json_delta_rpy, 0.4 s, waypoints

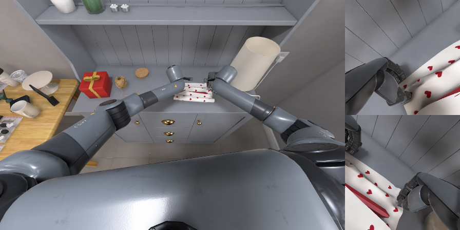R 605 -318 925, 2 -1 -100, 99 -17 2, 0, tips 16 42 123, 24 53 125, 6 51 125, -13 51 121. L 671 -111 899, 2 -1 -100, -99 14 -3, 32, tips 17 -23 124, 26 -72 125, 6 -71 125, -15 -71 121. Base. Camera 114 -9 1504, 47 -6 -88, -13 -99 0

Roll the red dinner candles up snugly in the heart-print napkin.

{"right": {"thumb": {"thumb_x": 0.9, "thumb_y": 3.0, "thumb_z": -1.6}, "index": {"index_x": 0.0, "index_y": -3.0, "index_z": -0.7}, "middle": {"middle_x": 0.0, "middle_y": -0.1, "middle_z": -0.5}, "ring": {"ring_x": 0.3, "ring_y": 0.1, "ring_z": 0.0}}, "left": {"position": {"x": -0.2, "y": 0.6, "z": -5.6}, "rotation": {"roll": 0.0, "pitch": -0.1, "yaw": 0.0}, "thumb": {"thumb_x": -0.2, "thumb_y": 0.2, "thumb_z": 0.3}, "index": {"index_x": 0.4, "index_y": 0.0, "index_z": 0.0}, "middle": {"middle_x": 0.0, "middle_y": 0.2, "middle_z": 0.1}, "ring": {"ring_x": 0.5, "ring_y": -0.1, "ring_z": 0.0}}}
